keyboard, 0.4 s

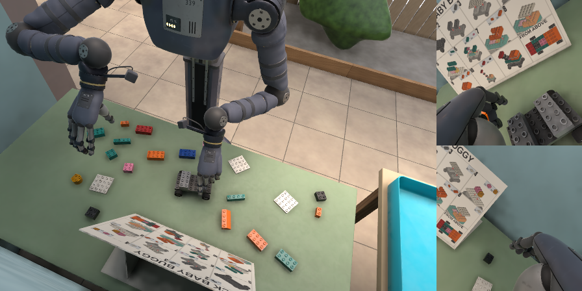R -286 613 463, 0 100 0, -29 0 -96, 96, tips 15 -12 123, 21 106 124, 4 106 125, -13 107 122, -28 104 102. L 12 808 445, 0 100 0, 12 0 99, 71, tips 15 11 123, 18 -106 124, 5 -44 82, -10 -40 66, -21 -39 59. Base. Camera 883, 6 81 59, 100 -8 0

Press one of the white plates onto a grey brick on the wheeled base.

L> d5 r4 s1 q1 x6 thumb 0 -7 1 index -2 8 1 middle 1 -1 -4
